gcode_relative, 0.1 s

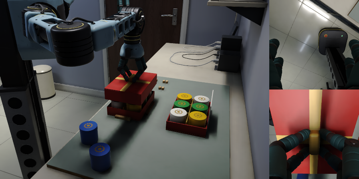R 380 -235 140, 0 0 -100, 88 -48 0, 11, tips 18 -13 131, 19 15 131, -19 14 131, -19 -14 130. L 413 298 306, 0 0 -100, 0 -100 0, 112, tips 19 66 131, 19 -66 131, -19 -66 131, -19 66 131. Base. Camera 256 -1043 475, 15 89 -43, 99 -16 0

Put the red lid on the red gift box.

T1 G91 G1 X0.0 Y0.0 Z-5.0 A0.0 B0.0 C0.0 S0.0
